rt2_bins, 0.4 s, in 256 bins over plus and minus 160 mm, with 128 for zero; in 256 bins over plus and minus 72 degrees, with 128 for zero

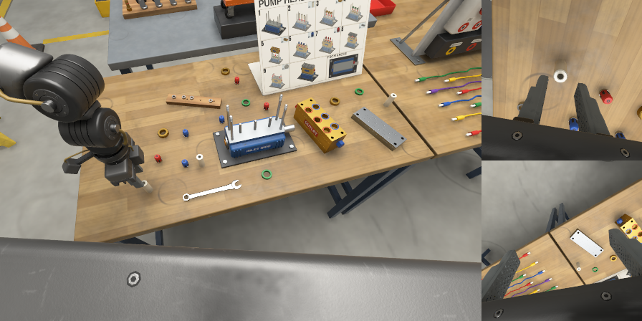R 375 -510 450, 0 0 -100, 0 100 0, 110. L 359 284 88, 1 0 -100, 95 31 1, 34. Base. Head 3 60. Camera 116 3 620, 50 2 -87, 5 -100 0

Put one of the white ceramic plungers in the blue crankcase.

0 128 128 128 128 128 128 0 127 129 106 128 129 128 177 128 128 128 128 128
